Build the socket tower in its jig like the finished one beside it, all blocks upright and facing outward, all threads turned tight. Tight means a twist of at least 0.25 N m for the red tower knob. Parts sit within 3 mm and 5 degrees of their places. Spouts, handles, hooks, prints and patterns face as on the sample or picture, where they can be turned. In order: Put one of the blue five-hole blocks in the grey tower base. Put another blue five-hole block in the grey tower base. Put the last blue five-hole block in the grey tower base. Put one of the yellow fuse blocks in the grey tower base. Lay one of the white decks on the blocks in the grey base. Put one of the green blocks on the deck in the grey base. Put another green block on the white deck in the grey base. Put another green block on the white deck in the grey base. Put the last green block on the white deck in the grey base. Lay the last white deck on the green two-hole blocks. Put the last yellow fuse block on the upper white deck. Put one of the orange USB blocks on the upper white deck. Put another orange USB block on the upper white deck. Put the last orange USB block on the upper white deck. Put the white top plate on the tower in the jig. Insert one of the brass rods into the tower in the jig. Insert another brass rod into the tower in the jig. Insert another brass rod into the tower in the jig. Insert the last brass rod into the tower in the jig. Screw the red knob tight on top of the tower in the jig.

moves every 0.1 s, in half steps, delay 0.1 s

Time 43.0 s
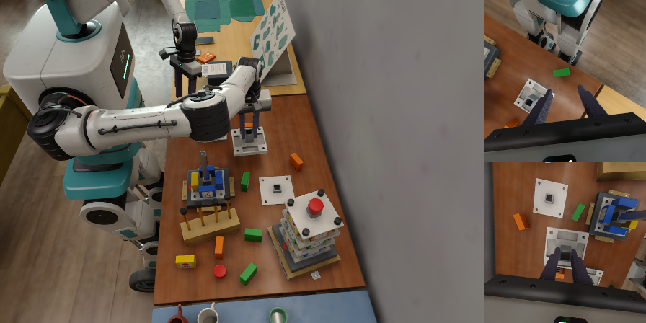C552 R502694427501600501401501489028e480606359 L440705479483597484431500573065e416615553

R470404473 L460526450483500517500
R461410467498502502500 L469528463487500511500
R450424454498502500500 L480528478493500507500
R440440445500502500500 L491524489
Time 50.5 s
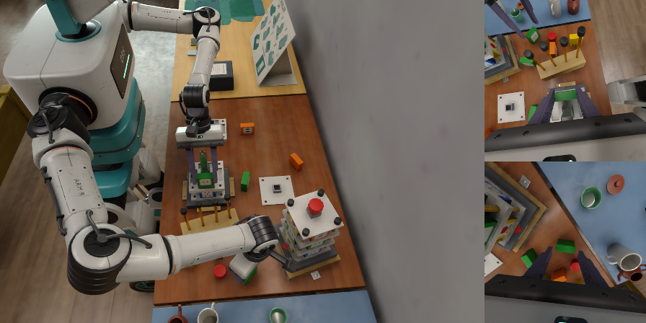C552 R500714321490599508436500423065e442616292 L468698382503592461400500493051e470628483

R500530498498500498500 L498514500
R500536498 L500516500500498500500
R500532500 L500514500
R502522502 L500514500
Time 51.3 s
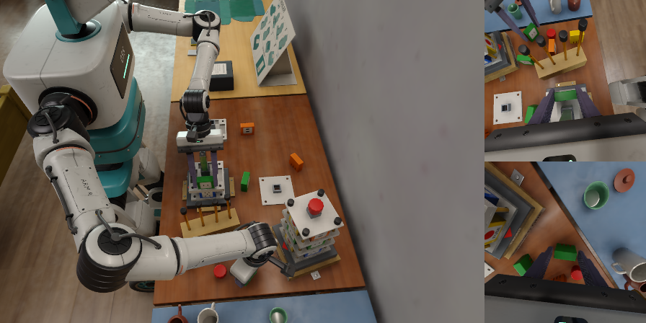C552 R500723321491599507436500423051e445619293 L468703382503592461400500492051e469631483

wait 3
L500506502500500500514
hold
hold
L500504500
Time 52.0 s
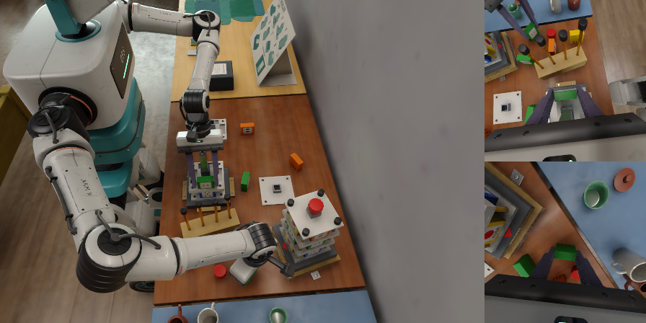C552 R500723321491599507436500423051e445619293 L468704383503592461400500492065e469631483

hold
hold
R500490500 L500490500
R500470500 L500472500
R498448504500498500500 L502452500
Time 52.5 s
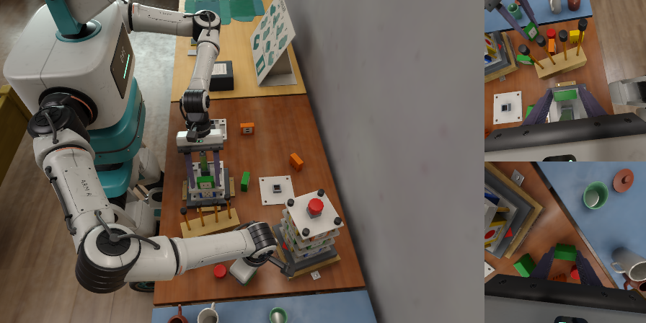C552 R500721321491599507436500423051e445618293 L468702382503592461400500492065e469631483

R493428509500494500500 L506436503
R489416517500490500500e475474488 L517436510505486506500
R482410527500486500500e479472490 L535450519513462515500
R473410536500484502500 L548476524516446521500
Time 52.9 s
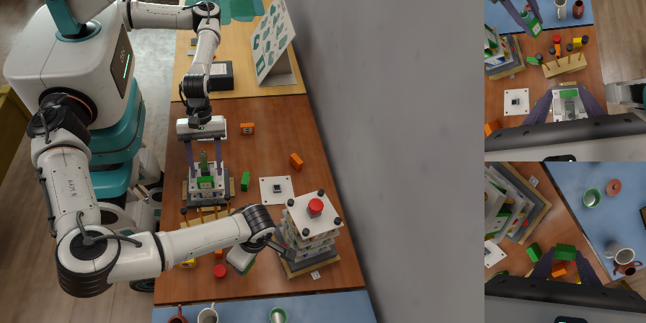C552 R498705324492599507441500420051e440614290 L471689384503593464401497484065e470624484

R468414543500482502500 L556504529516442521500
R464422551500482502500 L558524531519440518500
R459430559500484502500 L556534531519440516500
R452436564500484502500 L554540529519440514500
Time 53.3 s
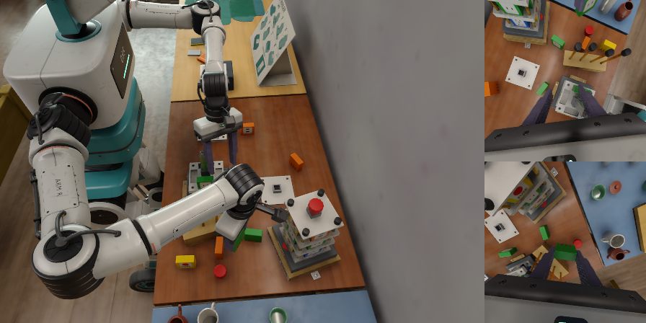C552 R491686334491599505452500412051e436610289 L483691390502598478420488441065e470621480

R450442570502482500500 L552544527519440510500
R450448574502482500500e511476509 L548548526517440508500
R450450574502484502500e521468516 L542552524518438506500
R451452576500484502500 L534554521516448501500
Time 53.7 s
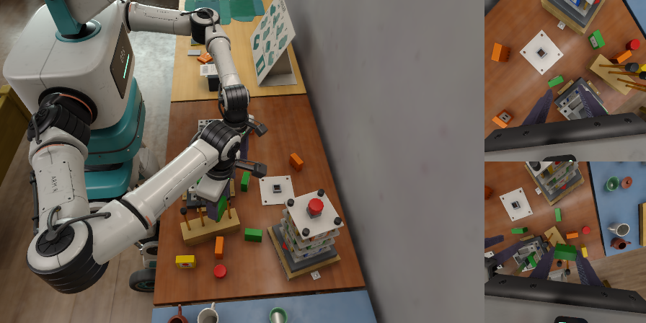C552 R480674349491600503464500407051e436606290 L494701396500600492456493410065e470624473

R451454578500482502500 L527552514512466499500
R451458582502482502500 L517546508506482499500
R453462584502484502500 L508536503502492500500
R456470589502484502500e550454552 L504524502
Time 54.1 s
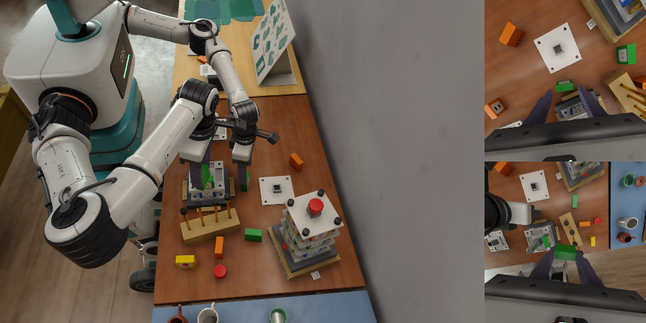C552 R469664366490599502476499403051e444598296 L499712399500600500479500402065e469629466

R458478591502482502500e551452563
R462502587502482502500e553464565 L500502500
R467538577502484500500
R475570562504484500500
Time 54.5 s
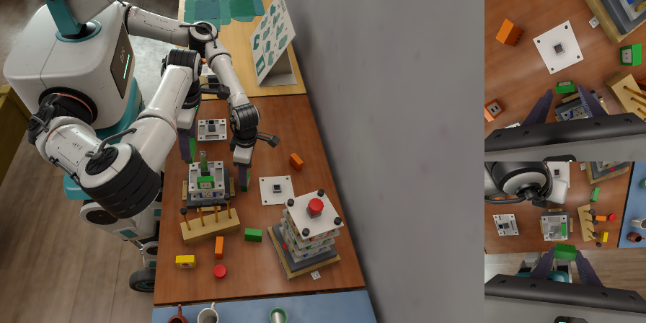C552 R460662385489599500489498401051e456589309 L499714399500600500479500402065e468631465

R484590543504482502500
R492596525502484502500
R497594516502484500500e533542531
R497584510502488500500e524534524
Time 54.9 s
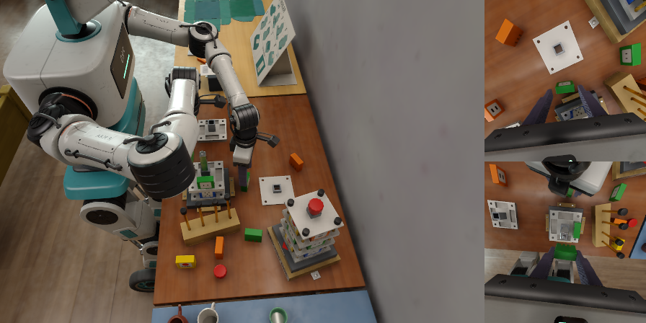C552 R457682393488599499502499400051e467594321 L499714399500600500479500402065e468630466

R497570506502492500500
R500556502
R500542500
R500526500
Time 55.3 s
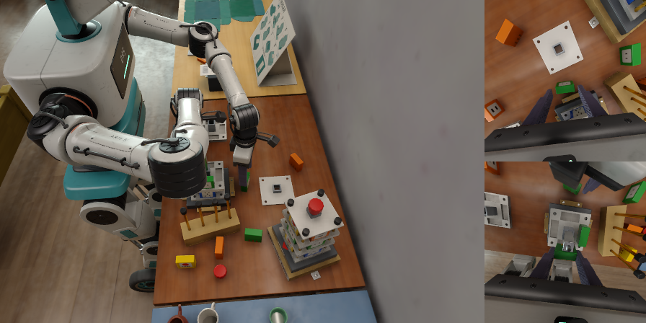C552 R456696394488599499507500400051e471602325 L499714399500600500479500402065e468631466

R500512500
hold
hold
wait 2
R502506500 L502516500
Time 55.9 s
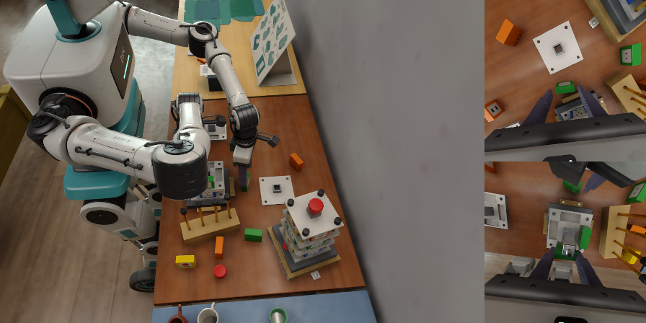C552 R456699394488599499507500400051e472604325 L499714399500600500479500402065e468631466

R502512498500500498500 L502532500
R500514498 L500536500
R500512500 L498532500
R500514502 L500522500
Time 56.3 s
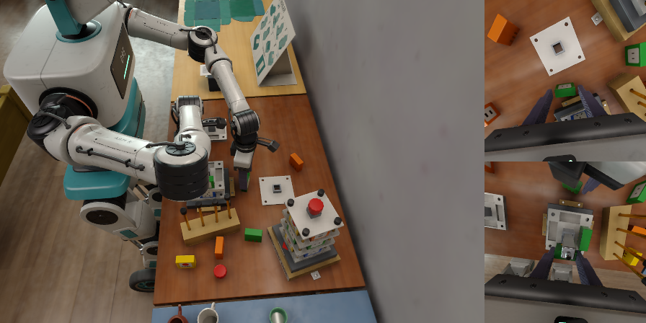C552 R457701394489599499507500400051e472605326 L499720399500600500479500402065e467633464

R500516500 L500514500500502498481
R500510500
L500502500500500500500
L500502500
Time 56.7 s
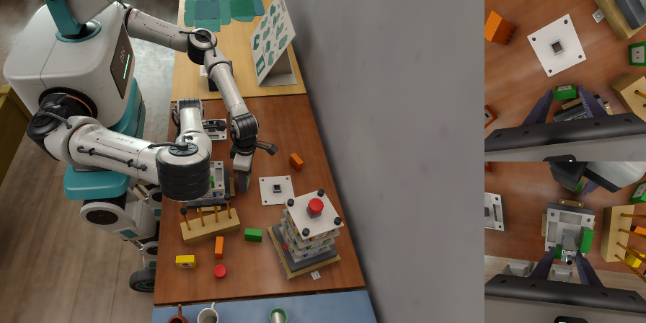C552 R457703394489599499507500400051e473607326 L499723399501600500478500402065e467635464

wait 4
R500502500500500500514
hold
hold
hold
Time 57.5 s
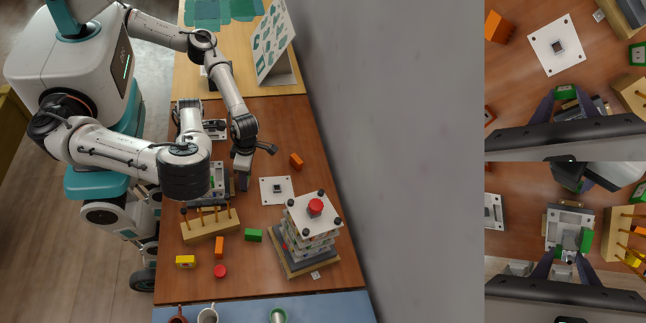C552 R457703394489599499507500400051e473607326 L499723399500600500478500402051e467635464

hold
hold
R500490500
R500472500
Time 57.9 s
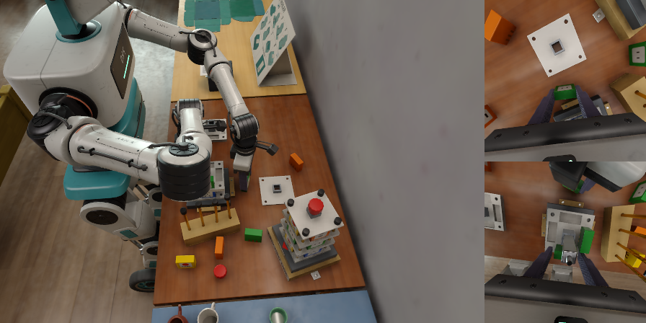C552 R457703394489599499507500400065e473607326 L499723399500600500478500402051e467635464

R500450498
R502430496e483456485
R505418492500502500500e476448476
R508410483500504498500
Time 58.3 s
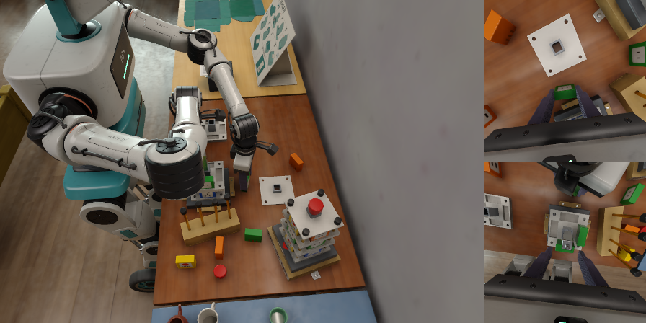C552 R457691394489599499507500400065e471601324 L499723399500600500478500402051e467635464

R513412467498506498500
R523424448498506498500
R530448430498506498468 L500490500
R537478415498506498500 L500472500
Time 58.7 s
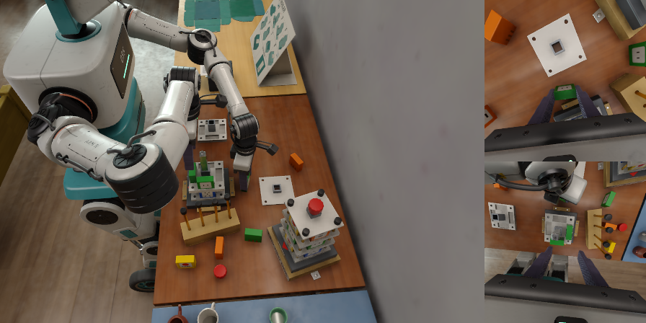C552 R462672383492600500502500400065e458593309 L499722399500600500478500402051e467635464

R542498409498506496500e434526426 L496450500500496500500
R544506407498506496500e435526438 L490432499500492500500
R546510410498506496500 L478422496500484500500
R550514412498506496500 L462420495500478502500
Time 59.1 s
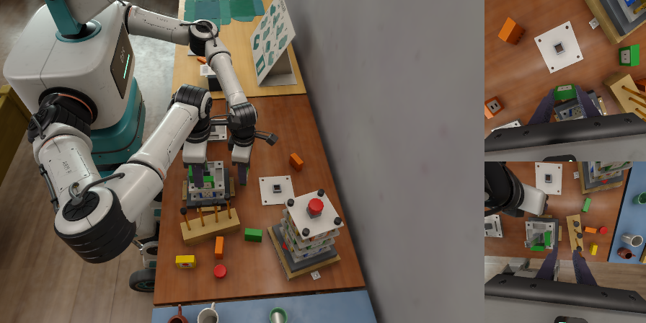C552 R470672365494600500498500400033e447598297 L498710399501600500483500402051e468630467

R552520412498508496500 L446428493500476502500
R553526416498508496500 L435444490500476502500
R551540424496506496500 L435464490502478502500
R543562437496506496500 L441482491502482502500
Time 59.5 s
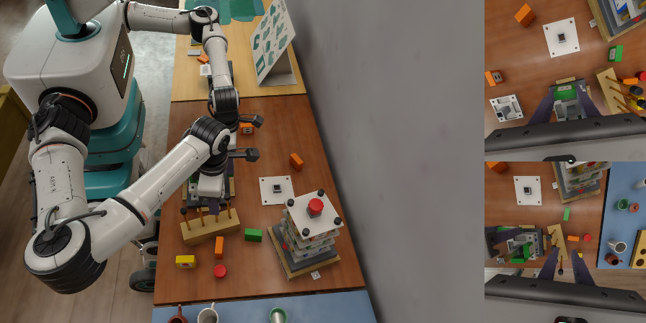C552 R481677347496600501492501400033e436606289 L486696397501600499501499400051e470621471

R532578453498506496500 L455502492500490502500
R523582470499506494500e498518498 L476520496
R513578483e504512500 L492522499
R507568491500504496500e506510503 L500510500500500500500
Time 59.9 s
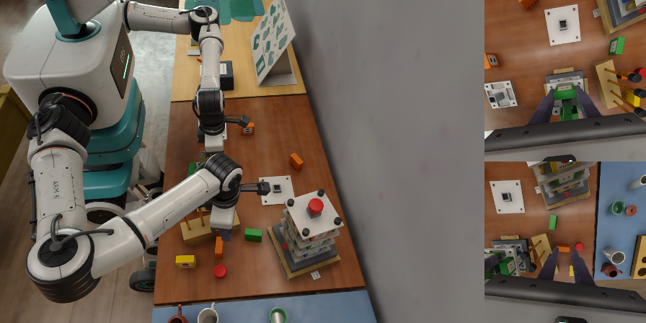C552 R487693338499600500488500401033e434611288 L478698396500600500507500400051e470621470

R503554494
R502540498 L500500500
R502526500
R500512502
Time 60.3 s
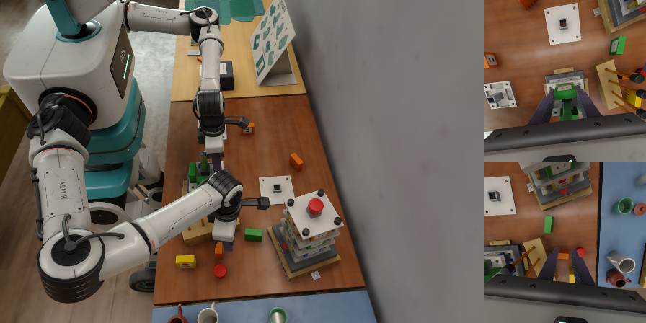C552 R488704336500600500487500401033e435613288 L478698396500600500507500400051e470622470

hold
R500500500
hold
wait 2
L502508500
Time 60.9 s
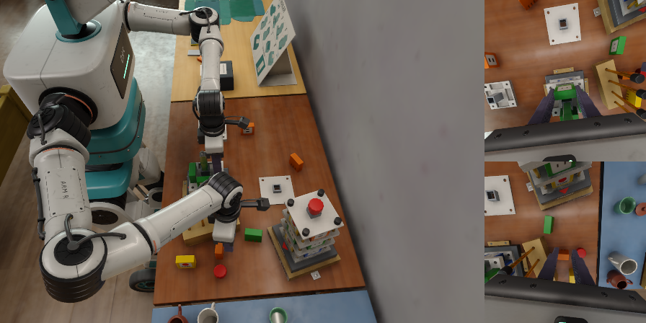C552 R488705337500600500487500401033e436613288 L478698396500600500507500400051e470622470

L502516500
L500516500
L500514500
L500514500
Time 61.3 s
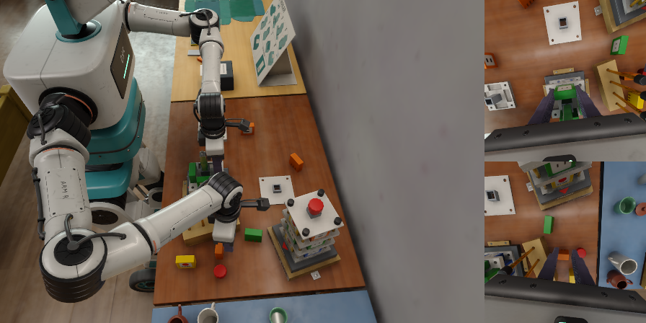C552 R488705337500600500487500401033e436613288 L478701396500600500507500400051e470623470

L500514500
L500510500
hold
hold
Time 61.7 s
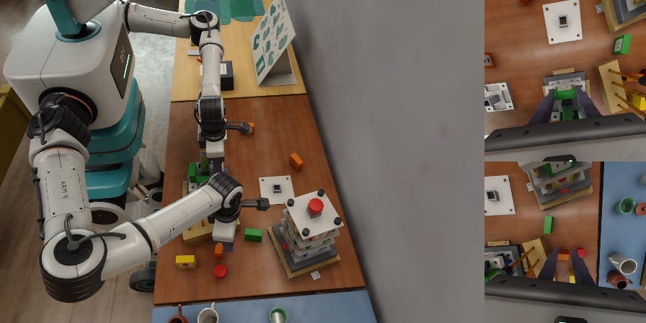C552 R488705337500600500487500401033e436613288 L478703396500600500507500400051e470624470

L500504500500500500514
hold
hold
hold
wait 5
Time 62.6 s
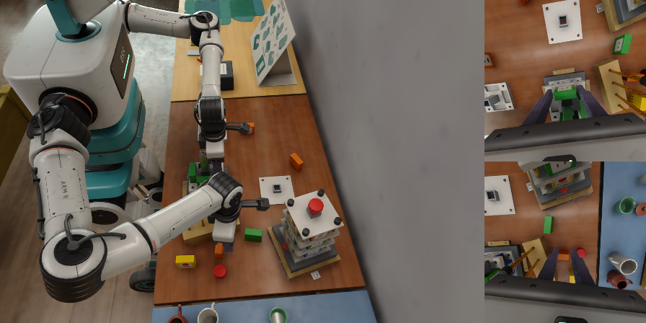C552 R488705337500600500487500401033e436613288 L478704396500600500507500400065e470625470

L500500500
R504494502 L500490500
R511482509 L500470500
R524482520 L499454514
R539496531 L495448538
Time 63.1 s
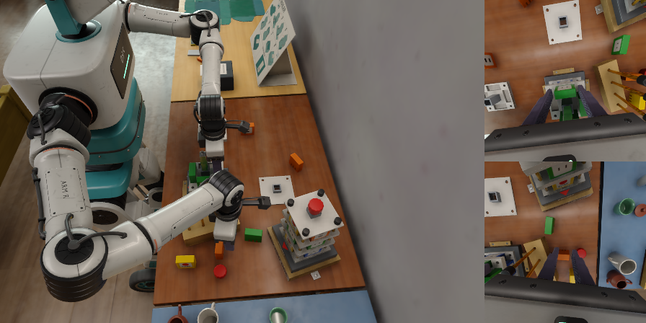C552 R489703337500600500487500401033e436613289 L478701396500600500507500400065e470623470

R551512540 L491460563500500502476
R553524543 L487482587
R547530538 L483504599500502500500
R536532529 L483516601
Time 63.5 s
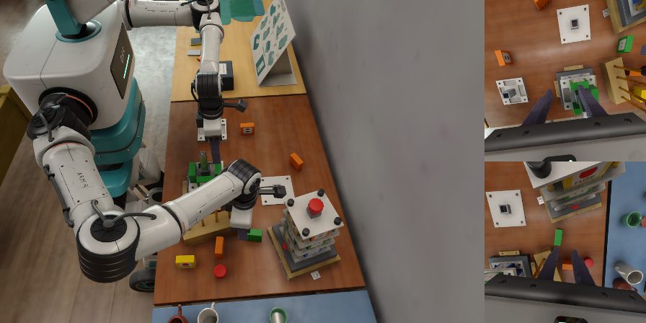C552 R499705345500600500487500401033e449611296 L476693409500600500507500400065e470618484

R523532518 L481524601
R511530509e519504516 L483528601e474500592
R504522502 L483530599e466502589
R502508500 L484530599
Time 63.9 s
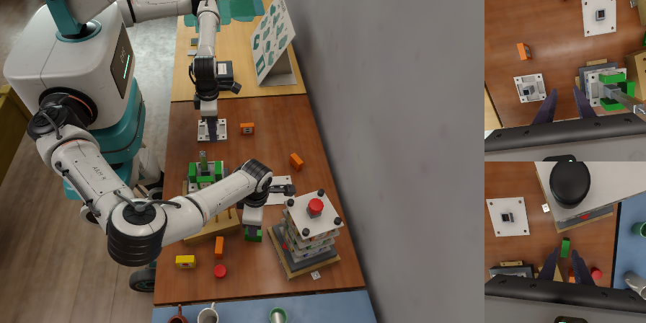C552 R505712350500600500487500401033e456613302 L472697431501600499506499400041e466619506

R500502500 L484532595
L484534589
L487534579502502500500
L490532565
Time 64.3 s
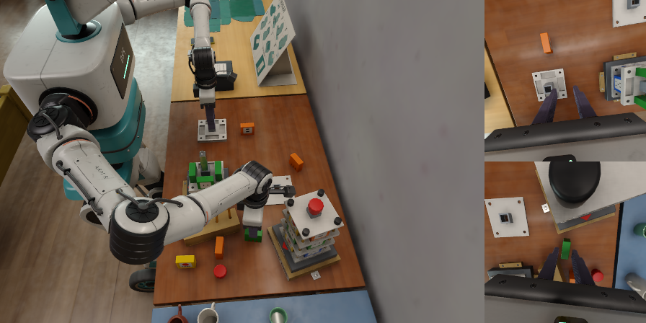C552 R505713350500600500487500401033e456614302 L469704452500600499506499400041e455622525

L492530547
L496530528
L499522512
L500510504
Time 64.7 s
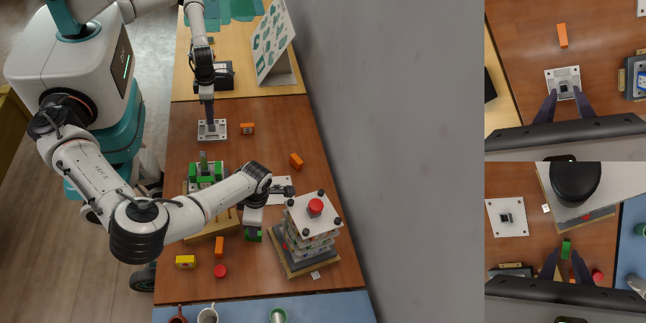C552 R505713350500600500487500401033e456614302 L467711463500600500505500400041e448624533

hold
L500500500
hold
hold
R500516498
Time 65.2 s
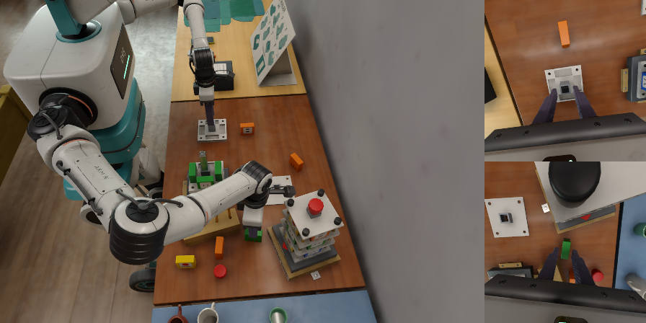C552 R505713350500600500487500401033e456614302 L467713464500600500505500400041e448625534

R500530498500498500500
R500536498
R500532500
R500522500
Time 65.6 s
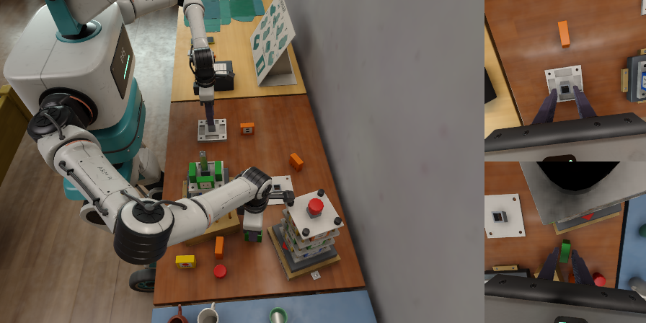C552 R505720350500600500488500401033e457616303 L467713464500600500505500400041e448625534

R500512500500500500482
R500506500
hold
R500502500
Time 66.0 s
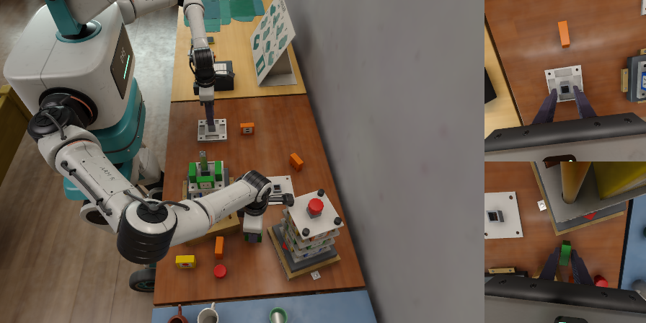C552 R505722350500600500488500401021e458617304 L467713464500600500505500400041e448625534

hold
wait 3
R500482500
R500460504
R497438512
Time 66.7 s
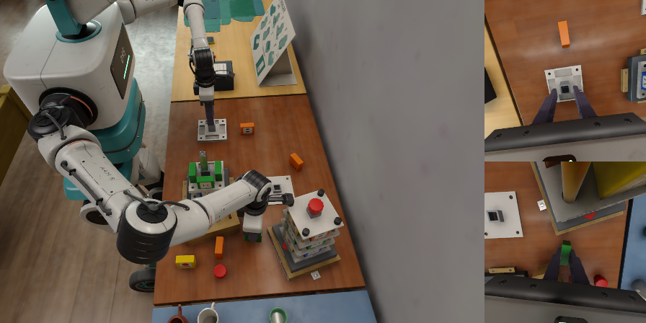C552 R505721350500600500488500401020e458617304 L467713464500600500505500400041e448625534

R494426520498498500500
R491420535498494502500e503462506
R487422553500494502500e511460515
R482434571500494500500
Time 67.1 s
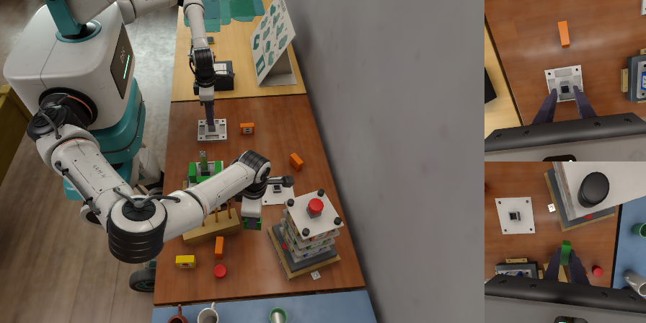C552 R504705354500600500490500401020e457611303 L467712464500600500505500400041e448625533

R479448583500494500500
R478460588500494502500
R476472592502494502500
R476480596502494500500
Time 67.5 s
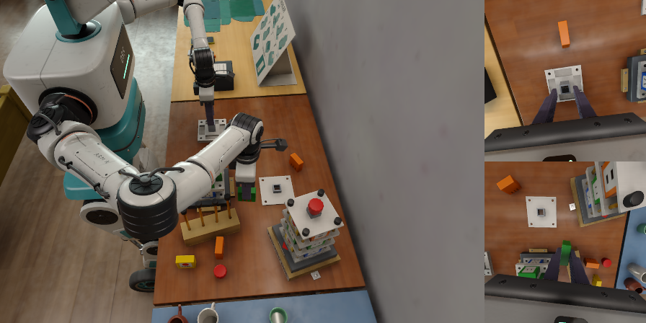C552 R499693372500600499494499400020e463605310 L467713464500600500505500400041e448625533

R476486598502494500500e540480570
R472488596500494500500e538482573
R470488594500494500500e532490569
R462490591502494500500e528492573
